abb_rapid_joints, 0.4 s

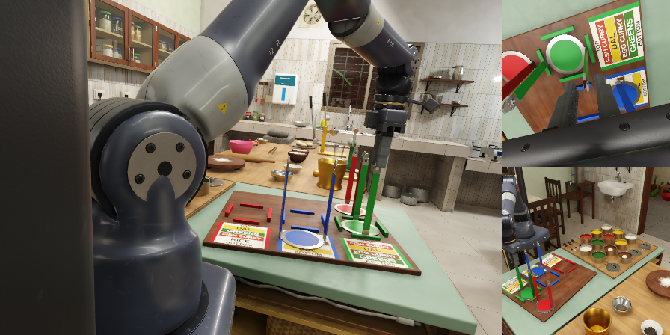R joints 45 47 53 0 79 49, 467 -404 207, 0 0 -100, -100 6 -1, 24. Torso joints 497. Base. Camera -231 -127 316, 98 3 -22, 5 -99 9
MoveAbsJ [44.9,47.2,53.4,0.1,79.1,48.8], vmax, fine, tool0;
g_MoveTo 23.9;
Set_torso [497.1];
Set_base [0.0,0.0,0.0];

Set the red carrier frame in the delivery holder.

MoveAbsJ [43.8,46.7,45.1,-0.4,86.8,39.1], vmax, fine, tool0;
g_MoveTo 48.9;
Set_base [0.0,-0.1,0.0];
